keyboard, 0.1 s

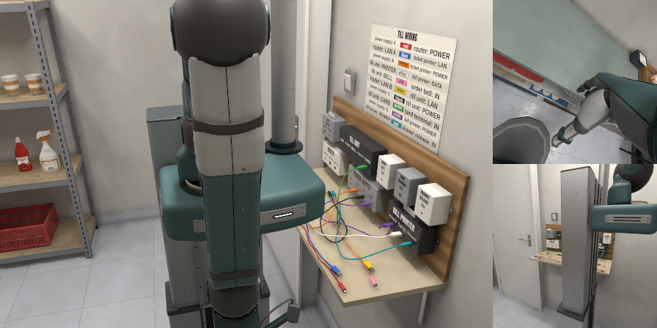R -4 629 407, 5 95 31, 2 31 -95, 72, tips 15 -12 123, 15 105 124, 7 44 75. Base. Camera 1664, -1 41 91, 100 3 0

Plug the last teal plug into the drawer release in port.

> x1 B -22 0 0.0
